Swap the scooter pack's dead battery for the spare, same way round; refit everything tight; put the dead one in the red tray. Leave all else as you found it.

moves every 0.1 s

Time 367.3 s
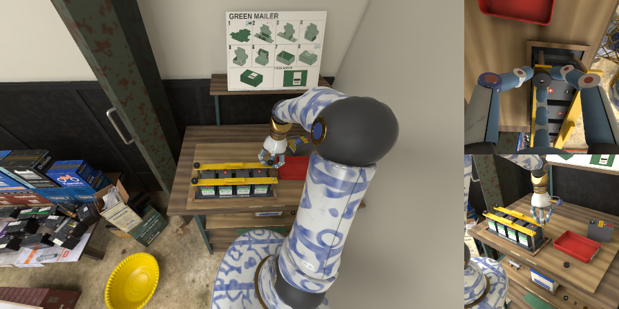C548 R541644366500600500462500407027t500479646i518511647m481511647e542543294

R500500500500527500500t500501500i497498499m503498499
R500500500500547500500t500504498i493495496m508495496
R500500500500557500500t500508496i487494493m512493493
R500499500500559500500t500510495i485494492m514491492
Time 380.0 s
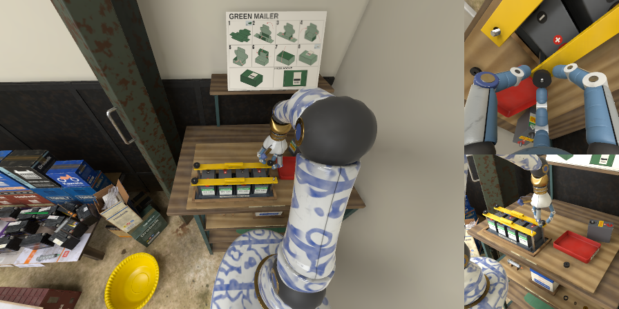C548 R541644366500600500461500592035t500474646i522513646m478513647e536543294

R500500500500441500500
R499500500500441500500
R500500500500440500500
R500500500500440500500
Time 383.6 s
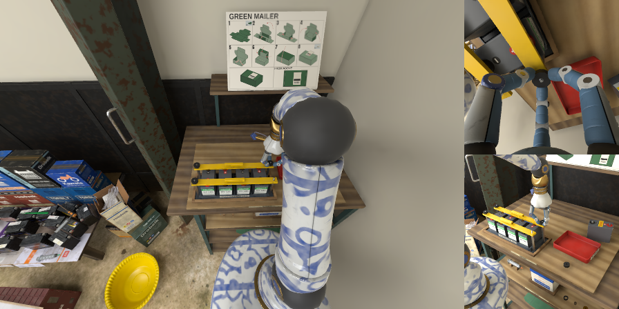C548 R541644366500600500587500549021t500481646i516510645m485510646e530543295

R500500500500560500500
R500499500500560499500
R500499500500560499500
R500499500500559499500t500513493i486492493m516487490
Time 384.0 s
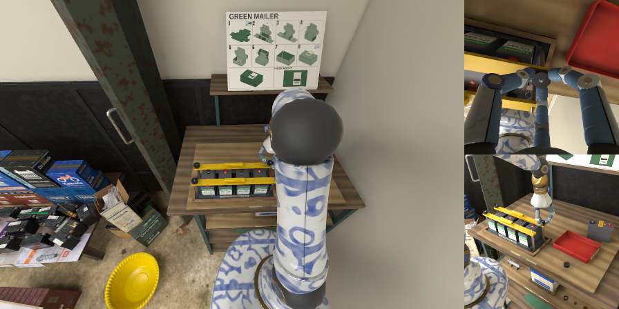C548 R541644366500600500594500465021t500481646i516510645m484510647e526544295

R500499501500559499500
R500499501500560499500
R500499500500560499500e484505502
R500499500500560499500
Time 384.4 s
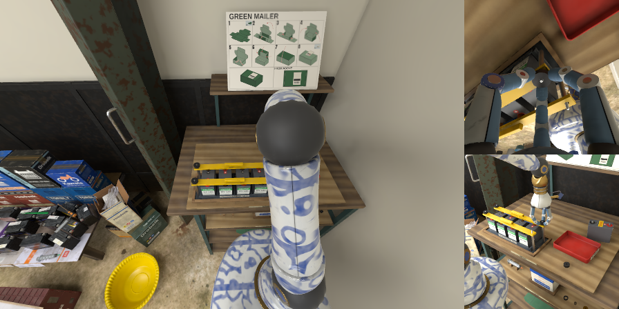C548 R541644366500600500534500406021t500481646i515510646m484510647e521545296

R500499500500555499500
R501499500500536500500
R501499501500514500500
Rt500511495i489493494m513488492
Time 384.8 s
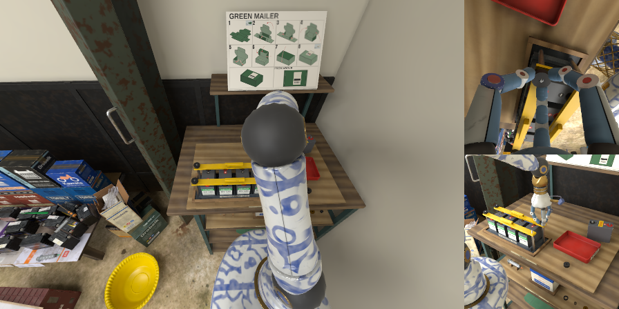C548 R541644366500600500482500402021t500481646i516510646m484510647e517547297

Rt500512494i488492493m515487491
Rt500510495i490493494m512490493
R501499500500498500500t500503498i496498498m504496498
R501499500500494500500t500499500i500501500m499500500
R501499500500474500500t500499500i501501500m499501500
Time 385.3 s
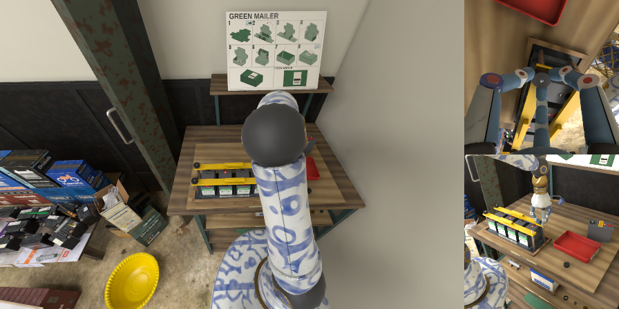C548 R541644366500600500485500401023t500480646i516511646m483510647e517547297

R500500500500452500500t500499500i502501500m499501500
R500500500501441500500t500498500i502500500m499502500
R500500500501439501500t500496500i503501500m497502500
R500500500500438501500m497503500
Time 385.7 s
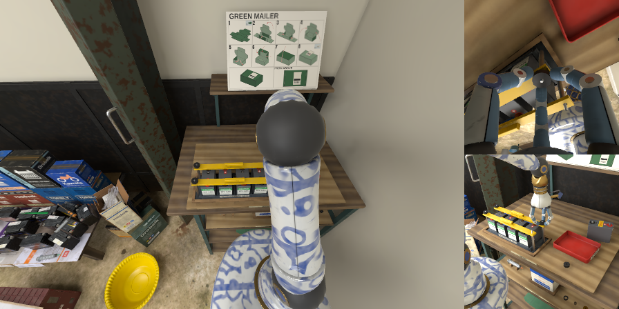C548 R541644366500600500558500418028t500477646i518512646m481511647e523545296

R500500500500439500500t500498500m497502500
R500499500500439500500t500499500i502500500
R500499499500439501500
R500500500500439501500i502500500
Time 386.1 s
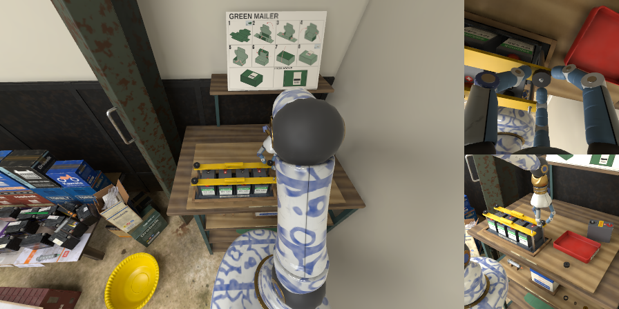C548 R541644366500600500598500483034t500475646i520512646m478513647e527544295

R500500500500439501500
R500500500500439500500t500499500
R500500500500440501500
R500500500500439501500
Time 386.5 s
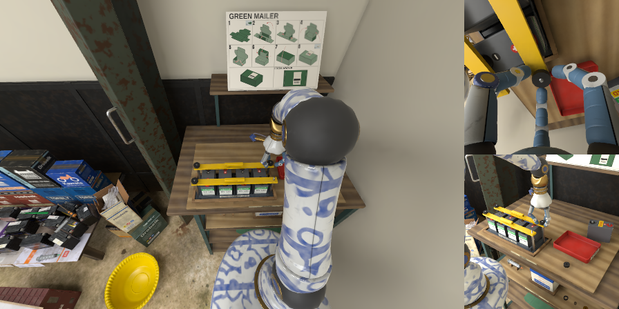C548 R541644366500600500568500573035t500474646i522513646m478513647e531543295

R500499500500439501500
R500499500500439500500
R500500500500439500500
R500500500500439500500
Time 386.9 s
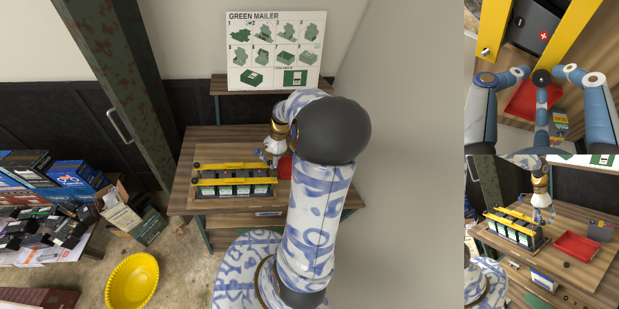C548 R541644366500600500486500599035t500474646i522513646m478513647e535543294

R500500500500439501500
R500500500500439501500
R500500500500439500500
R500500500500439500500
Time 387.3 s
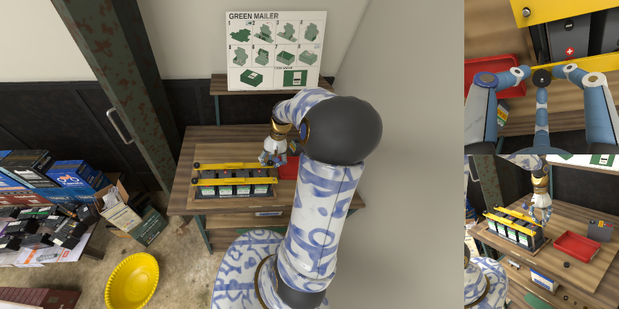C548 R541644366500600500415500552035t500474646i522513646m478513647e538543294

R500500500500443500500
R500500500500463500500
hold
R500499500500498500500
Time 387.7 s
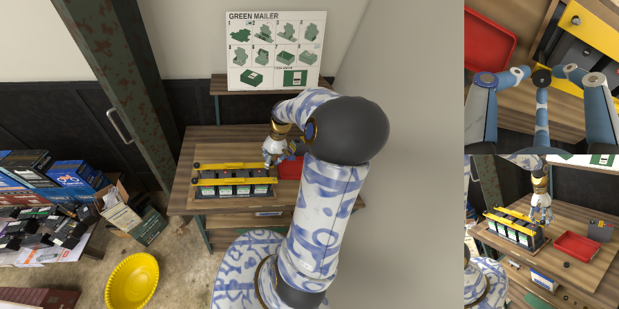C548 R541644366500600500400500500035t500474646i522513646m478513647e539543294

hold
Rt500502500i499499500m503498499
R500500499500501500500t500504500i497498500m505497499
R500500499500502500500m505497500
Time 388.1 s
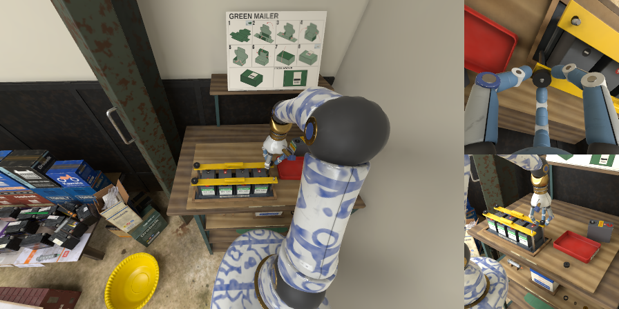C548 R541644366500600500400500501032t500476646i521512646m480512646e539543294

R500500499500503500500t500504500i497498500m504497500
R500500500500508500500t500504500i497498500m504498500
R500500500500527500500t500504501i497498501m500499500
R500500500500548500500t500503500i496498500e491501502
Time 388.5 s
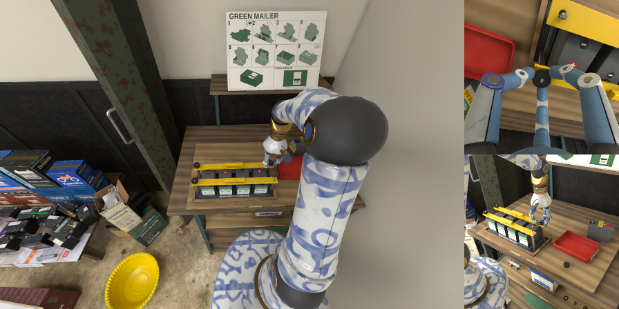C548 R541644366500600500404500528024t500481647i518510647m483511647e539543294

R500500500500558500500t500506497i491496496m509493495
R500500500500560500500t500513493i482491490m520487489
R501500500499560499500t500519490i477488485m525484484
R500499500499560499500t500518490i477488485m524484484
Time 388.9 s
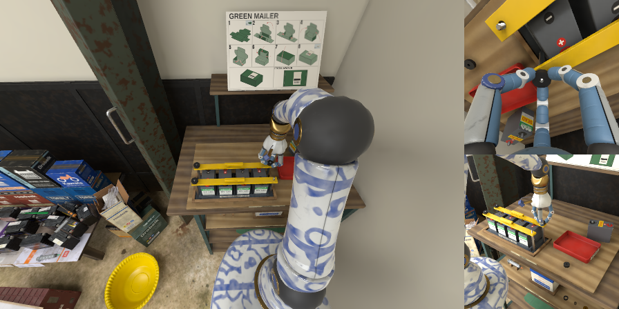C548 R541644366500600499459501591020t500482646i516509646m485511646e535543294

R500499500500560499500t500518490
R500499500501560500500
R500499500501561500500m522483484
R500499500500560500500
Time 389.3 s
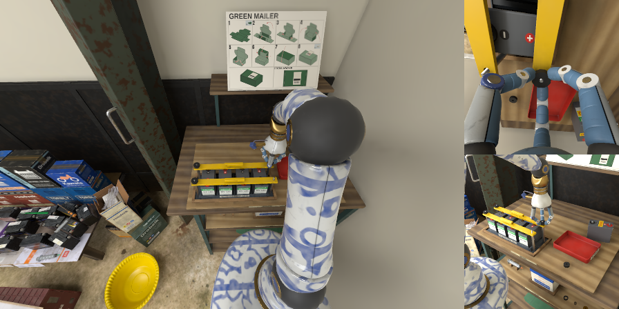C548 R541644366500600500544500590020t500482646i516509646m485510646e533543295

R500499500500560500500
R500499500500560499500
R500499499500560499500
R500499500500560500500t500516492i480491488m519484487
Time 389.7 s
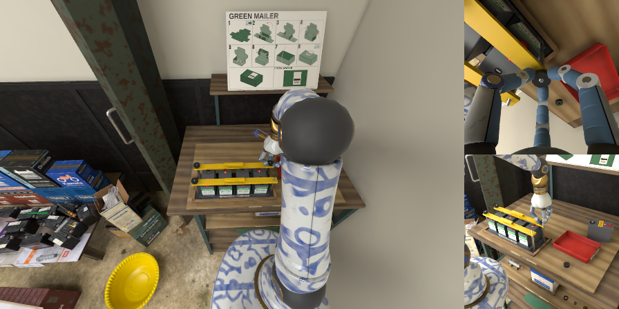C548 R541644366500600500597500525020t500482646i517508646m486511646e529543295

R500499500500561500500t500513494i484494492m514486491
R500499500500560499500t500514493i482494490m514484489
R500499500500560499500t500516492i479493489m516482488e486502501
R500499501500561499500t500518491i476492487m518480486
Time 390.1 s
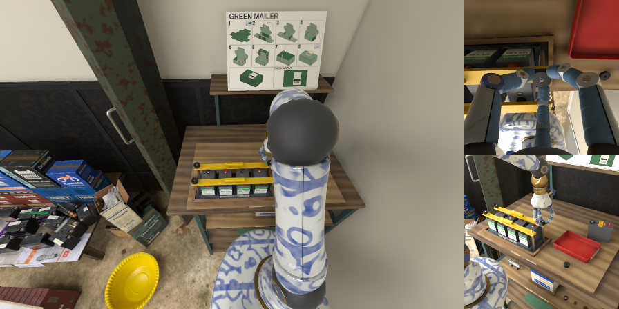C548 R541644366500600500587500452021t500481646i518506646m487512646e525544295

R501499501500561499500t500519490i474493485m519479485
R502499501500557499500i472495484m518480485
R501499500500537500500i472498485m518479485
Ri473503487m516475484
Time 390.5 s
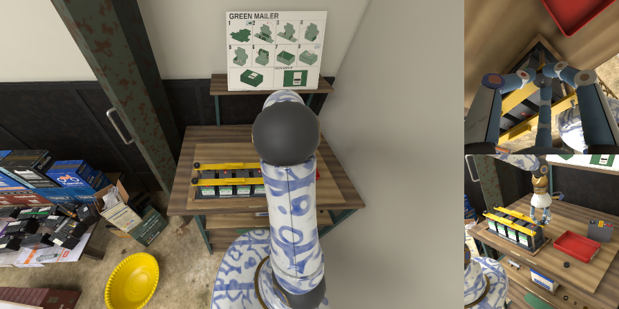C548 R541645366500600500531500405019t500483645i518500644m489515646e521546296

R501498499500503500500i472505488m515472485
Ri472506487m514471484
Rt500513493i478503490m513478488
Rt500505498i493500498m505493497
Rt500499500i501500500m500501500
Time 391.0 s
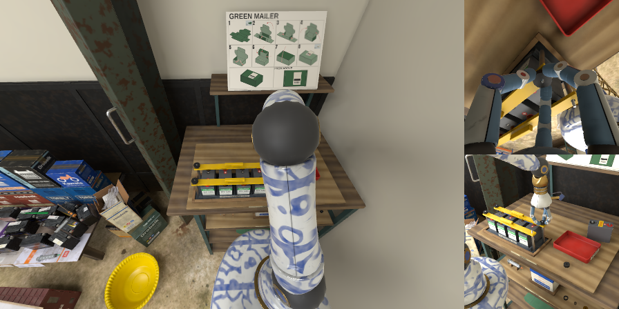C548 R541645366499600500530500405020t500482645i519499644m489515646e520546296

Rt500499500i501501500m499500500
Rt500499500i501502500m498500500
Rt500499500i501503500m497500500
Rt500496500i503505501m493501500
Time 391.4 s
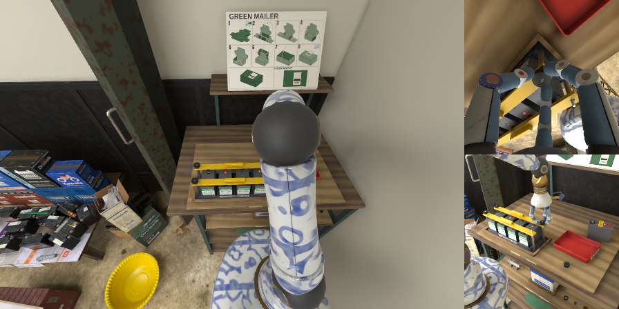C548 R541644366500600500530500404025t500480646i521500645m487516646e520546296

Rt500494500i502508501m492499500
Ri501509501m493498500
Rt500498500i500507501
Ri500505501m498498501
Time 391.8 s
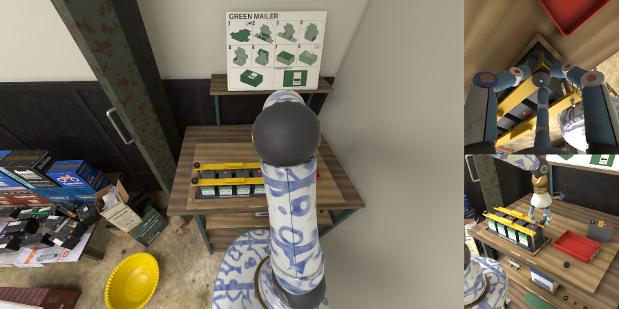C548 R541644366500600500530500404034t500474646i522510646m479514646e520545296

hold
R500498500
R501491500m499500500
R503484499500496500500
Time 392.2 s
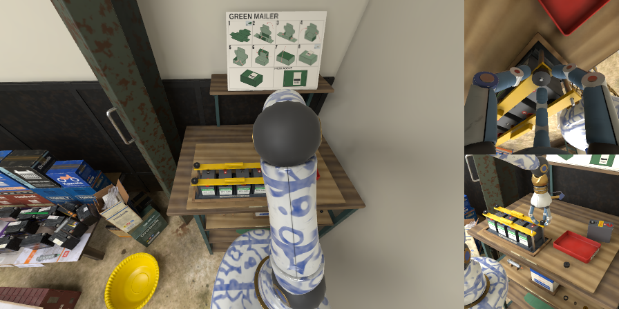C548 R541644366500600500530500405035t500474646i522512646m478513647e521545295

R513479495500481500500
R524480490500464500500
R532488486500452500500
R535498485500446500500
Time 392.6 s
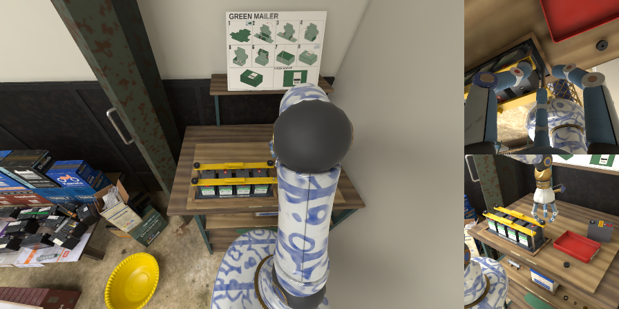C548 R550636362500600500568500427036t500474646i522512646m477514647e528542291

R534510486500444501500
R532519487500443501500
R531524488500443500500
R530525488500443500500
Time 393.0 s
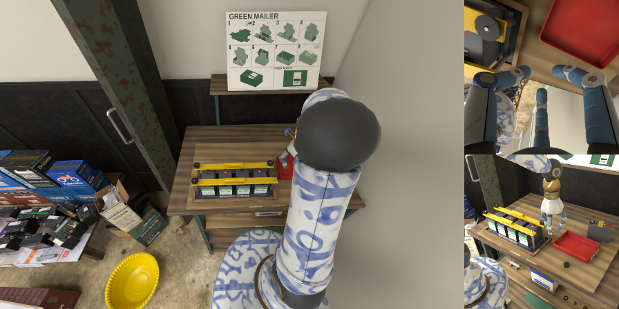C548 R562641358499600500599501489036t500474646i522512646m477514647e535542291

R529525488500443500500
R529525488501443500500
R529525488500443500500
R529524488500444500500
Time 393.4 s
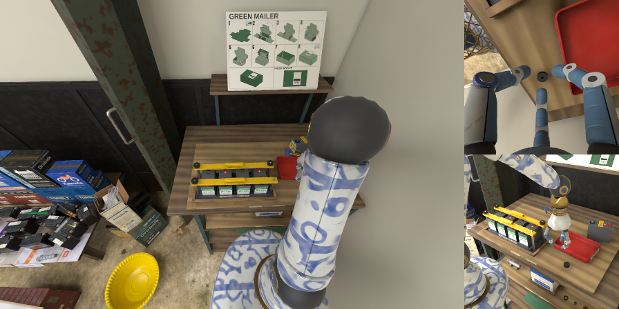C548 R576653352500600500568500573036t500474646i522512646m477514647e541543296

R528526489500449500500
R525526489501457501500
R517522492500473500500
R509515496500489500500
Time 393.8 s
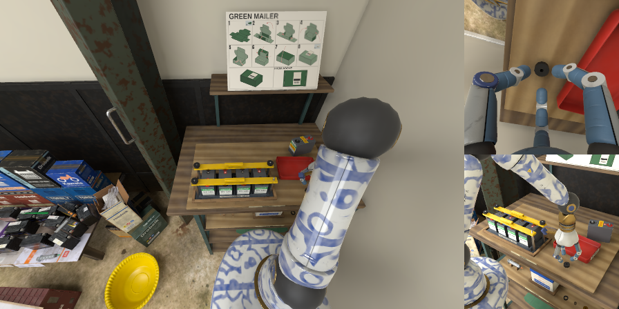C548 R586663348500600500515500599036t500474646i522512646m477514647e549546300

R503508499
hold
hold
hold
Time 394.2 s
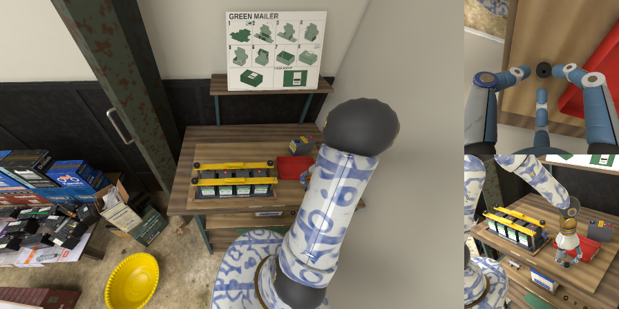C548 R588666348500600500513500599036t500474646i522512646m477514647e551547302

R499506502
R499512503
R500514503
R500512501
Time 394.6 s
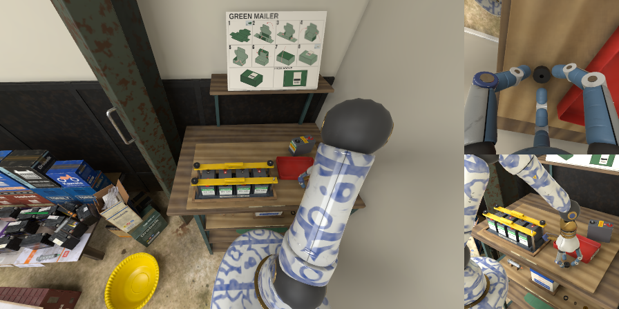C548 R587670349500600499514501599036t500474646i522512646m477514647e551549304

R500508500
R500505500
hold
R499501500
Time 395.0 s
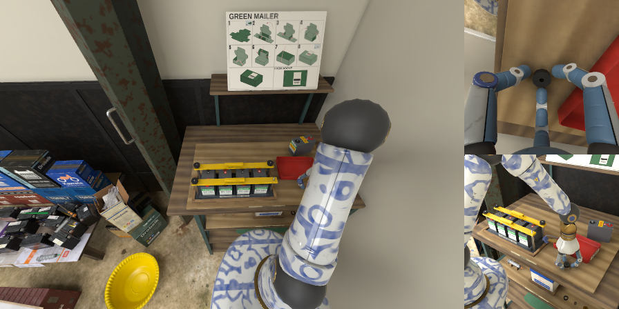C548 R587672349500600500514500599036t500474646i522512646m477514647e552550306

hold
hold
Rt500502501i498499500m503498500
Rt500504501i496498500m504497500
Rt500504500i496498500m504497500
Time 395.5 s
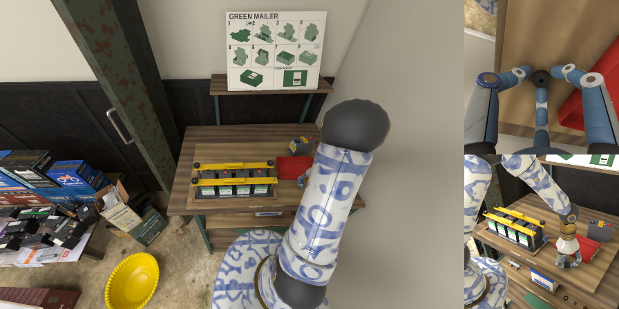C548 R587672349500600500514500599030t500477647i520511647m480512647e552550306

Rt500506500i496498500m505497500
Rt500502499i498499499m502499499
Rt500506498i493496497m507496497
Rt500509496i488493494m512493494
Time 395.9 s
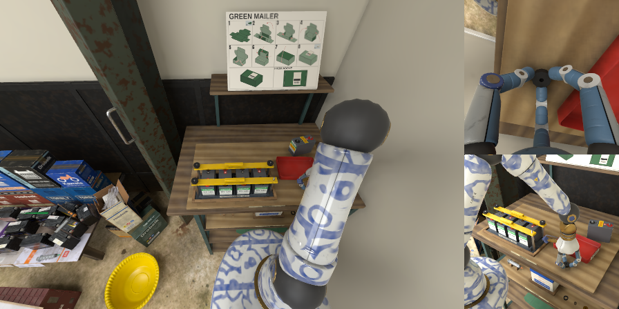C548 R587672349500600500514500599023t500480646i517510646m483510646e552550306

Rt500510496m512493494
hold
Ri489494494
R500497500i488493494
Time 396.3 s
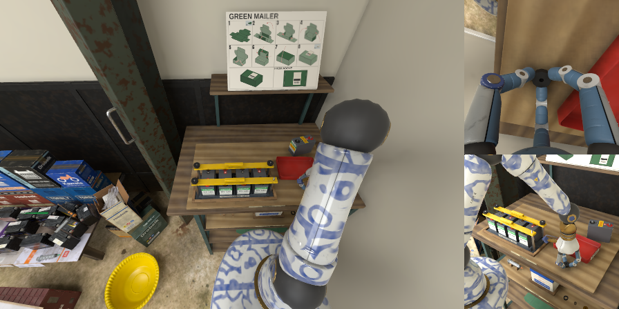C548 R587672349500600500514500599022t500481646i516509645m484510646e552550306

R500490500t500510496m512493494
R499481500500495500500t500510495
R495472500500477500500m513492493
R490466499500458500500t500511495i488492494
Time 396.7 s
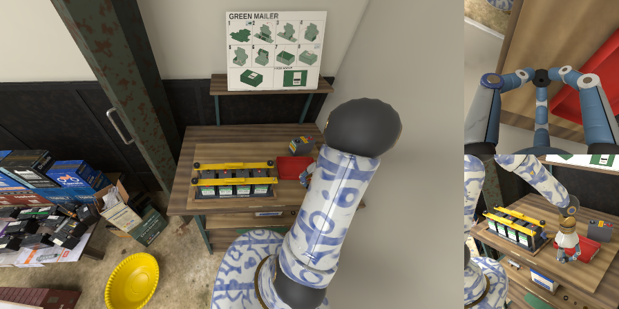C548 R586663349500600500492500600021t500481646i516509646m484510646e551547301

R483467499500447500500i487491493m514491493
R476471499500442500500t500513494i485491491m516490491
R472474499500440501500
R472476498500440501500
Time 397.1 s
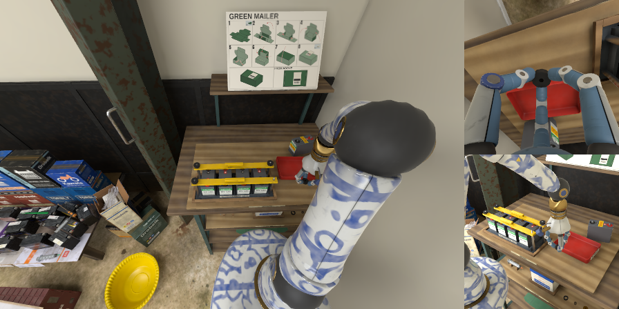C548 R576651348500600500420500560021t500481646i516509645m484509646e548541289

R472477498500441501500i485491492
R471476498499441501500
R471476499499440500500
R470477499500440501500
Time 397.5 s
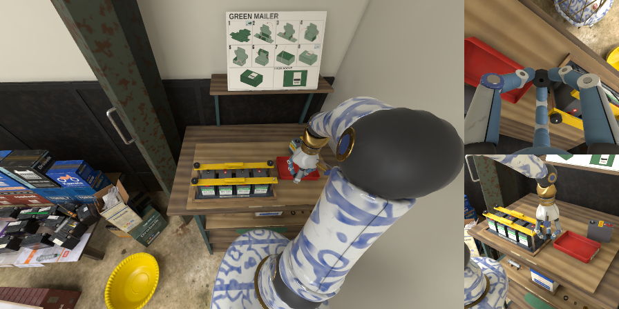C548 R563641347501600500402501478021t500481646i516509645m484509646e544538280

R468480499500440501500
R467485498500442501500
R465492498500445501500
R464497498500451501500
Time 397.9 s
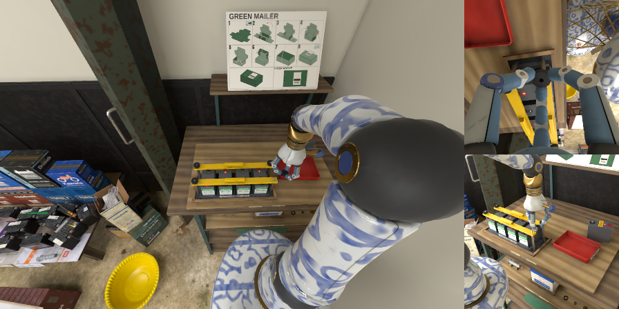C548 R549636346500600500450501413021t500481646i516509645m484509646e540537274

R472503499499469500500i486490492m515490491
R483507499499488500500
R493507500500498501500
R498504500
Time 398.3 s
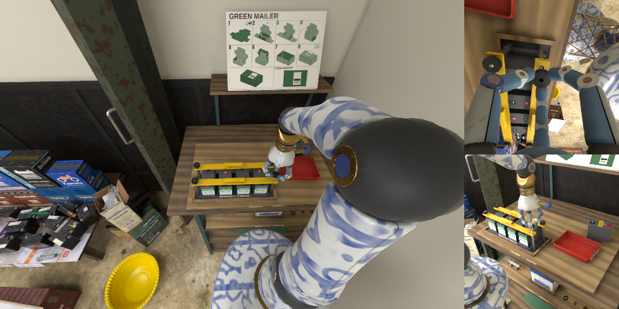C548 R542638346500600500467500405021t500481646i516509645m484509646e539537274

hold
hold
hold
R500503500
R500507501
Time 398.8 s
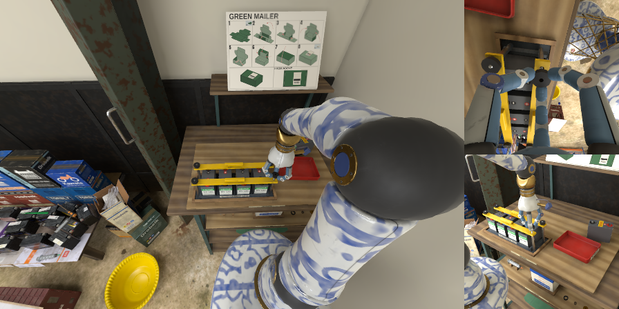C548 R542639346500600500467500406021t500481646i516509645m484509646e540537274

R500508501
R500506501
R500503500
R500502500
